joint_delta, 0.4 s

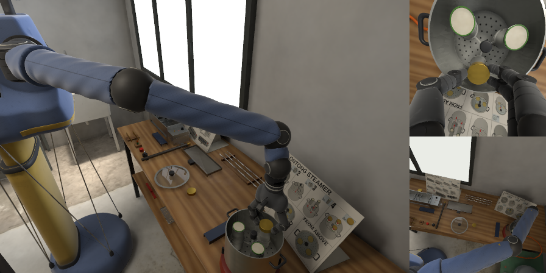R joints 91 59 -126 43 -66 25 -28, 738 -931 209, 0 0 -100, -28 96 0, 41, tips 0 -33 176, 15 31 178, -15 31 178. Torso joints 899. Base. Camera 296 -1335 916, 38 77 -51, 90 -44 -1

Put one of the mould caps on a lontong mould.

R514505500508488494497506t500498500i500504500m500503500
